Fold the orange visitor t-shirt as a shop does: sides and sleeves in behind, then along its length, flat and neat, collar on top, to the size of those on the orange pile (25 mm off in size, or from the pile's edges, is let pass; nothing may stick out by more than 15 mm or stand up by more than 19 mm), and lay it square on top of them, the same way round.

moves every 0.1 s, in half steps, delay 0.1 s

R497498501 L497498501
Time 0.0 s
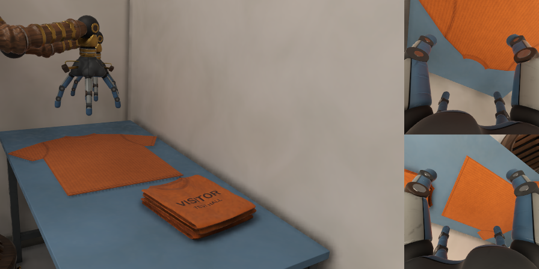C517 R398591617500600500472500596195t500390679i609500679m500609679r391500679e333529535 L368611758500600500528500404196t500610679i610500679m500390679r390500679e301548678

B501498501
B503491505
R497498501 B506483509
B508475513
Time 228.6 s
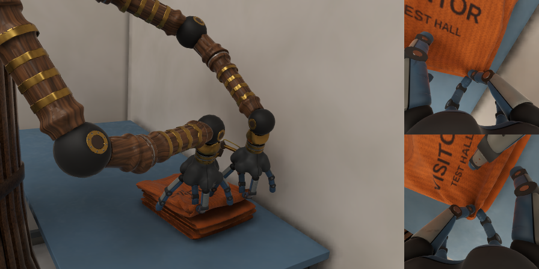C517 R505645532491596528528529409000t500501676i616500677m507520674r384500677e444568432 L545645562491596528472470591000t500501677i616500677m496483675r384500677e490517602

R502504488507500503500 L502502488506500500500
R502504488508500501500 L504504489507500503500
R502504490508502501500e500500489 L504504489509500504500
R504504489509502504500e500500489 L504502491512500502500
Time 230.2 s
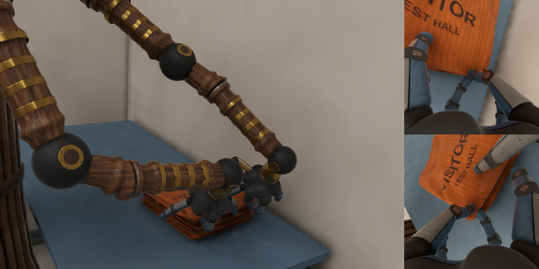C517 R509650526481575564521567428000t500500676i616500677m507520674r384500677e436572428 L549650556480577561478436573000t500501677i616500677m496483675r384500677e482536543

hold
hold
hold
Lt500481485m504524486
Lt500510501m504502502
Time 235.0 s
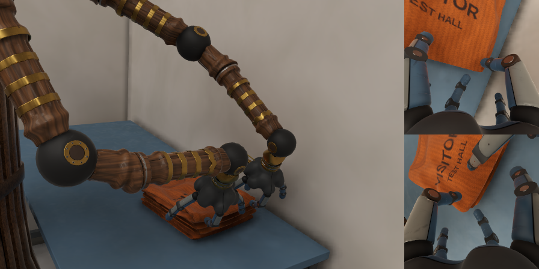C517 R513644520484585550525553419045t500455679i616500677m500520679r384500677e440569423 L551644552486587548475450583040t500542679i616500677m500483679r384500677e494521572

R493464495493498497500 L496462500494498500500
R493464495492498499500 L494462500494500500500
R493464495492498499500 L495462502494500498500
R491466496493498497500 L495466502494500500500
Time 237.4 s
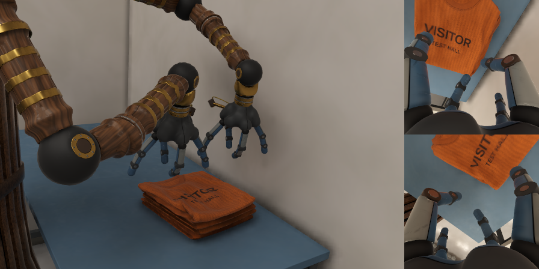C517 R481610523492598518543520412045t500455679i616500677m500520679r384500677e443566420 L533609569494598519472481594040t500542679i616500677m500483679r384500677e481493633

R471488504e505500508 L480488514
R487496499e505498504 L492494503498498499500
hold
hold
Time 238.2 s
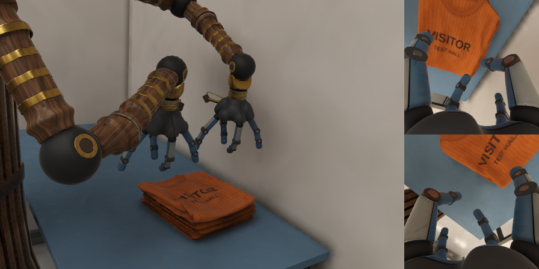C517 R476608524492598515546518413045t500455679i616500677m500520679r384500677e443567420 L530607572495599516471483594040t500542679i616500677m500483679r384500677e478492637

R475506531495490496500 L474502546486502503500
R476506529497490497500 L474502546486502503500
R477508528496490499500 L475502544489502502500
R477508526497490497500 L476502540489502502500
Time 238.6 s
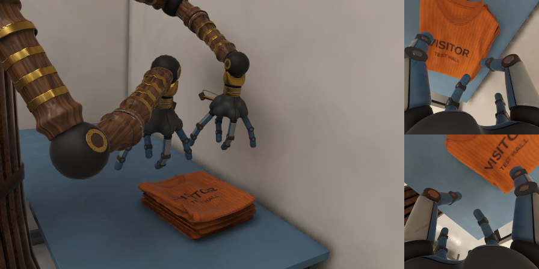C517 R471609530492599512553514416045t500455679i616500677m500520679r384500677e446566426 L525608581493600507473491596040t500542679i616500677m500483679r384500677e469492648

R478508524497488497500 L476504540488502504500
R476508525497488497500e520490527 L476506540488502504500
R475508527497490497500 L476508540488502504500
R477510528497490497500 L475508542488504504500e457508529
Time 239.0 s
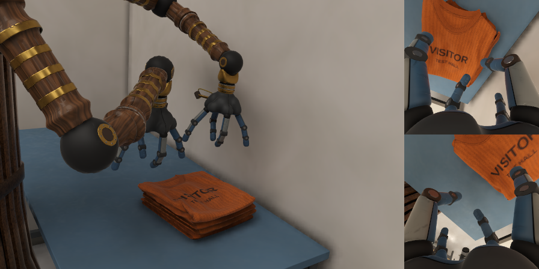C517 R467612536494599508560510421045t500455679i616500677m500520679r384500677e449565432 L520609591491600498475500597040t500542679i616500677m500483679r384500677e458493656

R477510526497488497500 L475508542488504504500e458508527
R477508526497488497500 L475506542488502504500e459514523
R477508526498490495500 L476508540488502504500e460514521
R477510526496490494500 L477508538489504502500
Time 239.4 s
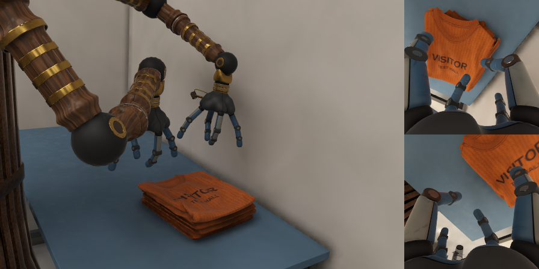C517 R462614543495600504567506426045t500455679i616500677m500520679r384500677e452564438 L515612600487598488477509597040t500542679i616500677m500483679r384500677e448495663

R477512526495488496500 L475510538489504502500
R477510526497488497500 L476510540488504504500
R478510524498490495500 L476512540488504504500
R478512524498490495500 L477514538490504505500
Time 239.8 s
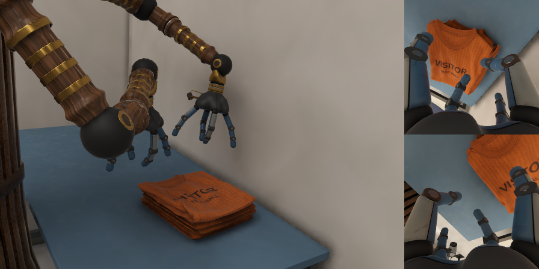C517 R458617549498600500573501432045t500455679i616500677m500520679r384500677e454563446 L510614609485597479480518596040t500542679i616500677m500483679r384500677e438499667

R478514524498488495500e511490532 L476516536490504505500e479518505
R478514524498488495500e512488535 L478516536490504505500e480518503
R477512526498488495500 L477518538490504505500e480522501
R477514526498488495500 L477520538488506504500e481526499
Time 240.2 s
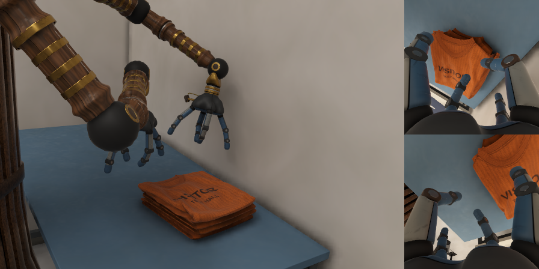C517 R453620555503600498579496439045t500455679i616500677m500520679r384500677e456561453 L505618618481594471482525595040t500542679i616500677m500483679r384500677e431503669

R478514524498490495500 L477520538488506504500e486528497
R479516522498490495500 L478520536490504505500e489526496
R478516524498488495500 L478522536490504505500e494528493
R480516524498488495500 L476524536490506505500e497528490
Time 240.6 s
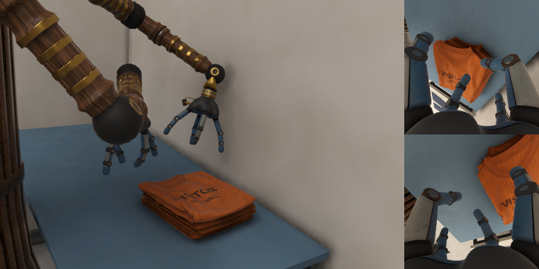C517 R449624561507600495584492446045t500455679i616500677m500520679r384500677e456560461 L500623627476590463485534593040t500542679i616500677m500483679r384500677e427508669

R480516524498488493500 L478526535490506503500e500528489
R480516520498488493500 L479524533490506503500
R486508510 L485512518
hold
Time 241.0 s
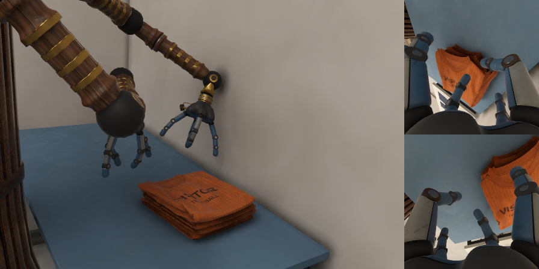C517 R445628567512599493588486454045t500455679i616500677m500520679r384500677e456558468 L495629635472586456488542590040t500542679i616500677m500483679r384500677e425514668

R499498497 L497498497502500501500
hold
hold
hold
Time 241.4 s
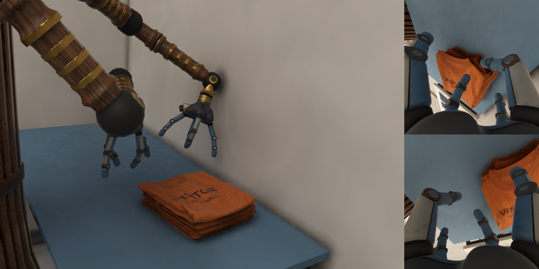C517 R445628567512599494588486455045t500455679i616500677m500520679r384500677e456558469 L495629635471585456488542590040t500542679i616500677m500483679r384500677e425514668

R497500497 L498498499
L500498500
hold
hold
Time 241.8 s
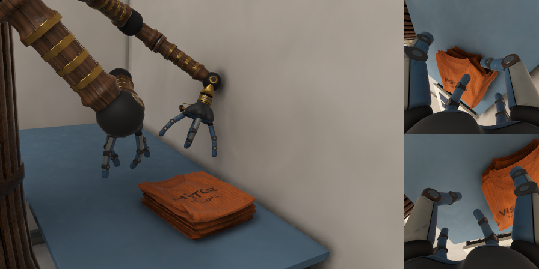C517 R445628567512599494588486455045t500455679i616500677m500520679r384500677e456559468 L495629636471585456488542590040t500542679i616500677m500483679r384500677e425514667

hold
L496498499
B500499507
B500497518
B501496530
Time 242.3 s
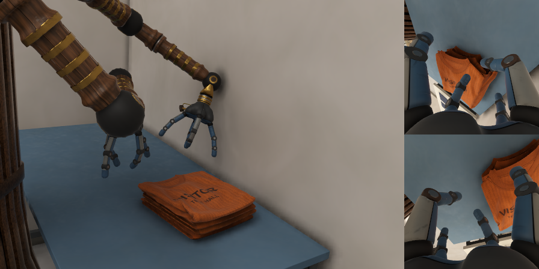C517 R444628568512599494589487456045t500455679i616500677m500520679r384500677e457559470 L493630637472585456486542590040t500542679i616500677m500483679r384500677e421514668

B501495541
B501493552
B501491560
B501490567
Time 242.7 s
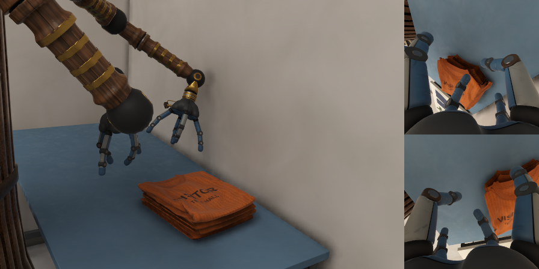C517 R437628574513599495593487467045t500455679i616500677m500520679r384500677e461559478 L477630649477585453476542588040t500542679i616500677m500483679r384500677e404514671

B501490572
B502490574
B502490574
B502490572
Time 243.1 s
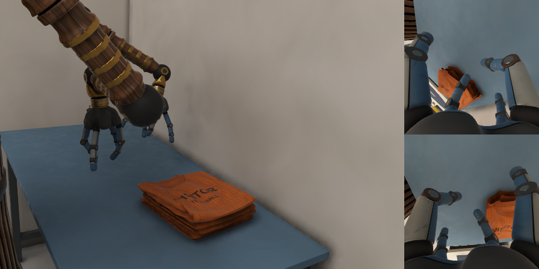C517 R419628584514599499599486491045t500455679i616500677m500520679r384500677e467559499 L440629666490585449455542579040t500542679i616500677m500483679r384500677e359514669

B502491567
B501492561
B501493553
B501494542
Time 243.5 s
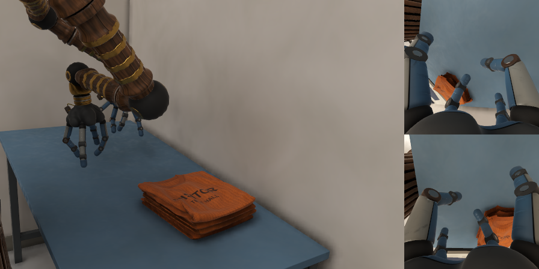C517 R406628588514599501599486509045t500455679i616500677m500520679r384500677e467559511 L411629673499585448442542570040t500542679i616500677m500483679r384500677e335515663

B500496531
B500498519
B500499508
hold
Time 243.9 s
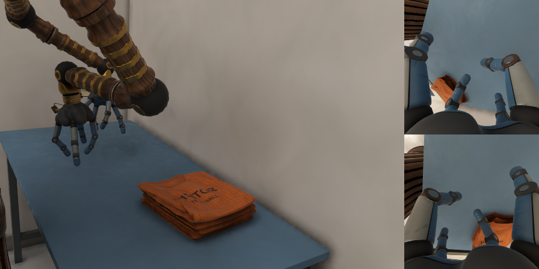C517 R397628590514599503597486519045t500455679i616500677m500520679r384500677e467559519 L394629675505585448435542563040t500542679i616500677m500483679r384500677e320515657

hold
hold
R507498494500498500500t500502500i508500496m500503500r492500496 L499496491500498500500t500497500i508500496m500497500r492500496
R540492485500490500500t500507500i530500480m500510500r470500481 L505492464504484500500t500488500i524500486m500487500r477500486
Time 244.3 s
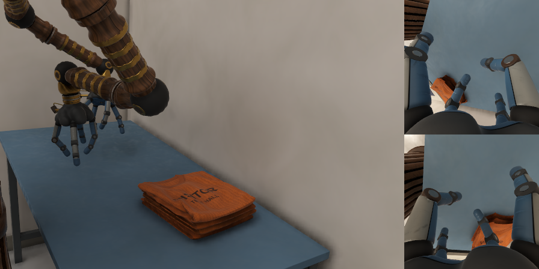C517 R397628590513599503597486519045t500455679i616500677m500520679r384500677e467559519 L394630675505585448435542563040t500542679i616500677m500483679r384500677e320515657

R576486473499480502500t500512500e568488462 L510486433508470501500m500488500
R591484468499476502500t500507500i519500486m500506500e582480454 L513482420508464501500i516500489r484500489
R594486467499474502500t500502498i504500497m500496497r496500497e578476453 L517482417508464501500i511500491r489500492
R592488471499474502500t500503500i502500499m500501500r498500498e573472453 L516484418508464501500i507500494r492500494
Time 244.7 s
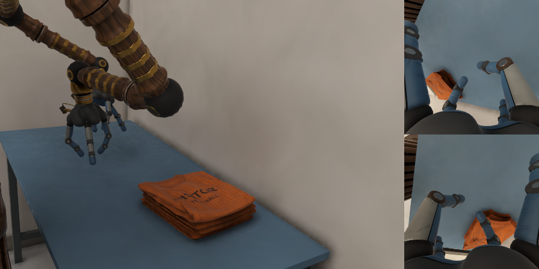C517 R414626585512599505593487534043t500465679i645500658m500528679r355500659e484555508 L397627661514588455422538549040t500530679i640500662m500471679r361500663e304512651

R589488474497476501500t500504499m500498499e571468454 L515486422506464502500r495500496
R587490473497476501500t500511496i496500504m500489495r502500502e566464457 L515488422506464502500
R587490473497476501500t500516492i493500506m500479488r504500504e562462455 L517488423506464502500
R585490474497478501500i492500506m500482490r507500506e558462456 L517488421505466504500
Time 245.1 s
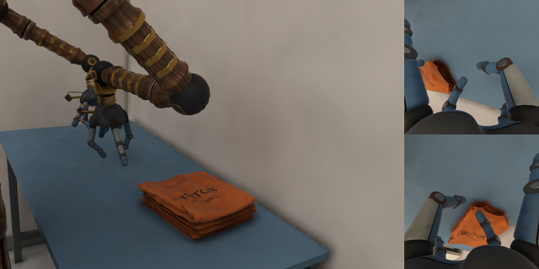C517 R431624580509599507586488550033t500471677i645500659m500524677r357500661e496550499 L401625646523591465411534530040t500530679i646500658m500470679r354500657e297510648

R583492474497478501500t500493505i504500496m500514507r496500496e553460456 L520488420505466504500
R581492473497476501500i507500494e551460457 L522488421505466504500
R580492475497478501500m500518508e546460458 L521490422505466504500
R578494476497478501500e542458458 L525492424505466504500
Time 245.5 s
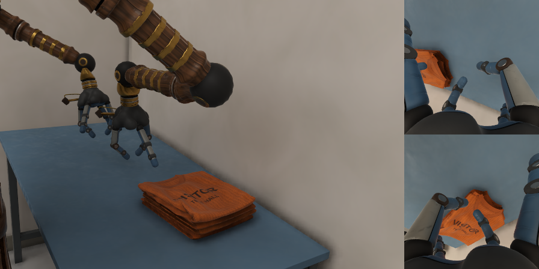C517 R450622574507599507575490565031t500473678i644500659m500523677r357500660e509541488 L406623630528593476405530507040t500530679i646500657m500470679r354500657e292512643

R576494480497478501500e538458461 L526492426504466506500e510552480
R574496479497478501500e534460462 L528494427504466506500e524546492
R572496478499478502500e531460463 L530494428502466507500e537544499
R572496480500478500500 L531494429502466507500e545552500
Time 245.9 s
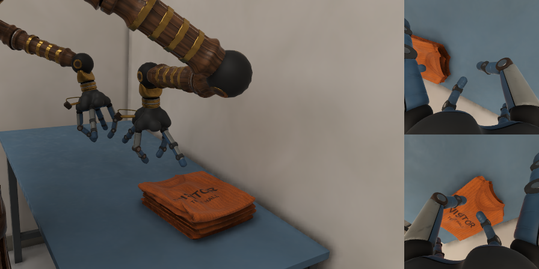C517 R467621570505600507563492577040t500470679i646500657m500530679r354500658e518532478 L411621614529595487405526482040t500530679i646500657m500470679r354500657e293524638

R570496479498478499500 L531496429503468508500e549568489
R565496480497478501500 L534496432504468506500e560564493
R564498484499478502500 L534496432502466505500e567564491
R564500484500478500500 L536498433502466507500
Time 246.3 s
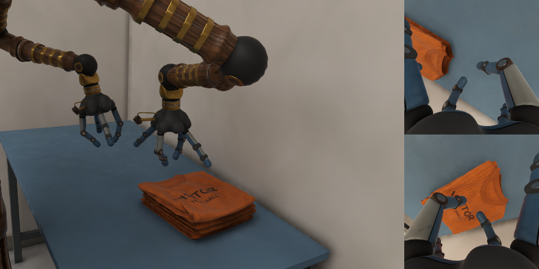C517 R485620566503600507546493589040t500470679i646500657m500530679r354500658e525521469 L420621597526597497413522456040t500530679i646500657m500470679r354500657e307540636

R564498484498478499500 L540500434502466507500
R564500484498478499500 L542500430500466506500
R567502483500476500500 L542500430499466508500
R567504483500476500500 L543500431501466509500
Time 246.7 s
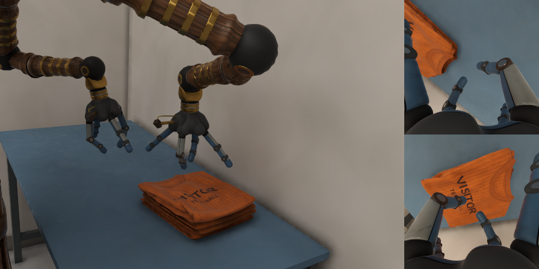C517 R498621563502600506532494595040t500470679i646500657m500530679r354500658e527516465 L428621585522598503425518436040t500530679i646500657m500470679r354500657e318555627

R568506485498476499500e510472491 L543502431502464507500e589570435
R565506486498476499500e510474497 L543504431500464506500e589556442
R564506488498476499500e507480494 L543504433500466506500e590546444
R563508487500474500500e504486495 L540504434500466506500e584542438
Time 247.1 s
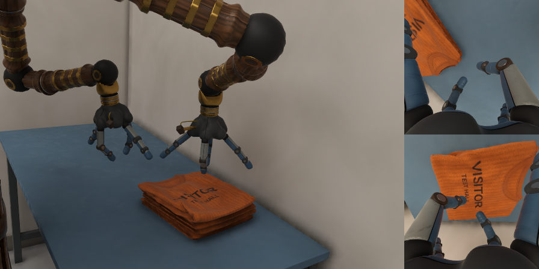C517 R515623559501600505510495599040t500470679i646500657m500530679r354500658e530510461 L439621568513599507448513416040t500530679i646500657m500470679r354500657e342573610

R560508489500476500500e503488497 L540504434498466506500e568544417
R556508487498478499500e502492501 L540504434498466506500
R554508488498478499500e501494503 L540504434497468503500
R549510489501478498500e501498503 L537504437497470503500
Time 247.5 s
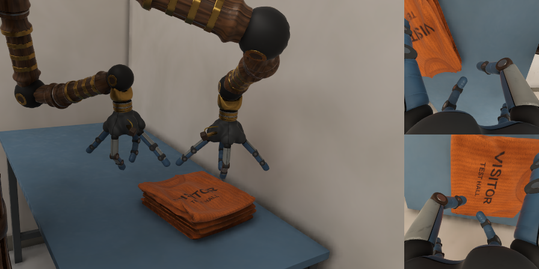C517 R527625557499600504493496600040t500470679i646500657m500530679r354500658e530508461 L447623555506599508469510406040t500530679i646500657m500470679r354500657e353581594

R544510491501480498500 L535504441497470503500
R539510493498484499500 L535504443497470501500
R534510496498486499500 L534506444497472501500
R527510495501486498500 L533506448497474501500
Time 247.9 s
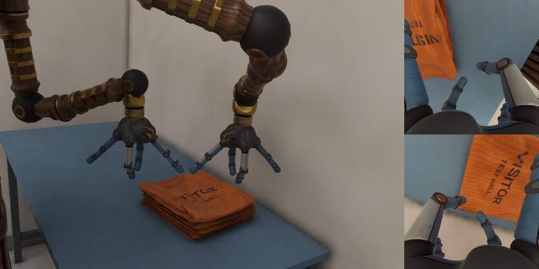C517 R538627555499600504478496597040t500470679i646500657m500530679r354500658e531507461 L456624541501600506492506401040t500530679i646500657m500470679r354500657e361586570

R521510495501488498500 L532504450498478499500
R514510497499492497500 L531504452499480497500
R509510499498494499500 L529506458499480497500e520490431
R504510500500496500500 L529506462499482497500e521488439
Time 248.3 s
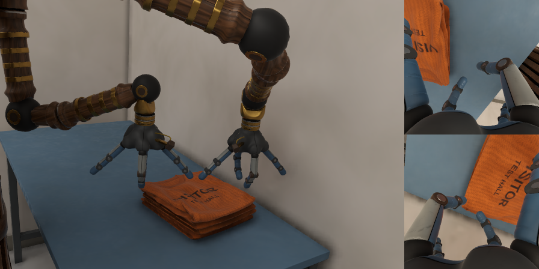C517 R544630554499600504469496595040t500470679i646500657m500530679r354500658e530509462 L463625530498600504511504401040t500530679i646500657m500470679r354500657e366586547

R502508501503496499500 L534506468498484495500
R500510500503496499500 L537508471497486497500
R501510498502496501500 L540508474499486497500
R501510498 L541508477499486497500
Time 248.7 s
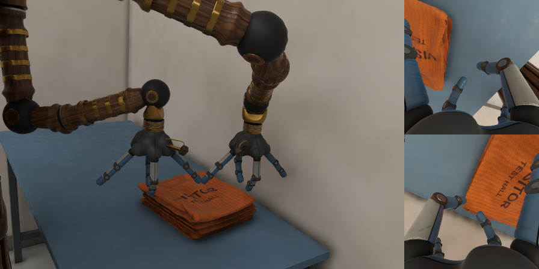C517 R545633554498600504465495594040t500470679i646500657m500530679r354500658e529511462 L472628521498600501526502403040t500530679i646500657m500470679r354500657e373582529

R500512500502498501500 L541510481499488497500
R499512502 L542510486500488496500e535482464
R499510502503500499500 L539508487500490496500e531484473
R497504501503500499500 L522504493
